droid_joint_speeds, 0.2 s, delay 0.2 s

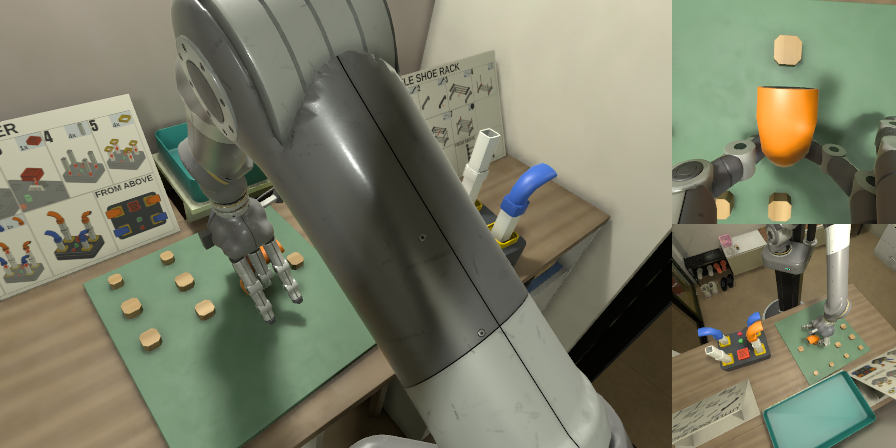R joints -62 43 -21 98 -3 47 158, 486 387 66, 10 -9 -99, -65 -76 0, 31, tips 0 -28 175, 30 103 173, 0 26 177, -30 105 171. Torso joints 843. Camera -29 191 706, 73 6 -69, 16 -98 8

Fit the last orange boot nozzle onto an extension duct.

[-0.08, -0.28, -0.11, -0.04, -0.19, 0.39, -0.10, 0.89, 0.000, 0.000, 0.000, 0.000, 0.000, 0.000, 0.000, 0.000, 0.000, 0.000, -0.015, 0.007, 0.000]
